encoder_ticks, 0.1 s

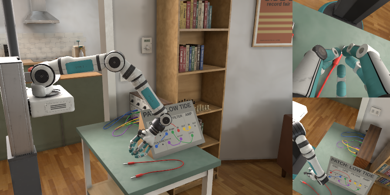R joints 27 74 73 -7 77 -77, 436 -221 87, -67 21 -72, 49 84 -22, 21, tips 0 -14 147, 15 -5 146, 9 13 147, -15 21 147, -25 -8 147. Torso joints 795. Base. Camera -113 -1311 735, 48 83 -27, 86 -50 -1
2352,2887,2875,1971,2927,1168,21,0,-14,147,15,-5,146,9,13,147,-15,21,147,-25,-8,147,795,0,0,2048

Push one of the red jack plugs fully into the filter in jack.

2351,2894,2873,1973,2925,1172,22,0,-14,147,15,-4,147,10,13,147,-15,21,147,-25,-8,147,795,0,0,2048
